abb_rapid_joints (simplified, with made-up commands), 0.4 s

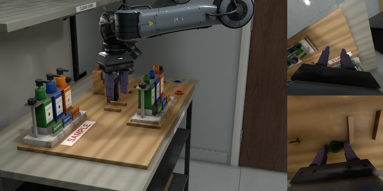R joints 19 -3 -25 36 -9 -55 31, 432 -107 27, 0 0 -100, -2 100 0, 52. L joints -23 -5 19 111 -59 -87 1, 262 273 201, 0 0 -100, 62 79 0, 37. Torso joints 786. Base. Camera -142 1289 580, 28 -90 -34, -95 -30 0
T_ROB_R: MoveAbsJ [19.1,-3.2,-25.2,36.3,-8.7,-54.7,31.1], v10, fine, tool0;
T_ROB_R: g_MoveTo 52.4;
T_ROB_L: MoveAbsJ [-22.7,-4.8,18.9,111.1,-58.8,-86.7,1.3], v10, fine, tool0;
T_ROB_L: g_MoveTo 36.9;
Set_torso [786.1];
Set_base [0.0,0.0,0.0];

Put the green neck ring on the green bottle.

T_ROB_R: MoveAbsJ [19.1,-3.1,-25.0,36.3,-8.9,-54.7,31.1], v10, fine, tool0;
T_ROB_R: g_MoveTo 28.4;
Set_base [-0.1,0.0,0.0];
